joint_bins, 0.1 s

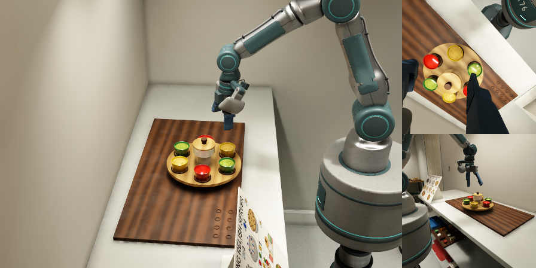R joints 2 16 112 1 52 -31, 503 -13 1086, 0 2 -100, -47 88 2, 90. Torso joints 230. Base. Camera 414 1546 2026, 10 -84 -53, -99 -11 0

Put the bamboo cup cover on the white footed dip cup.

128 127 129 128 128 128 255 128 128 128 128
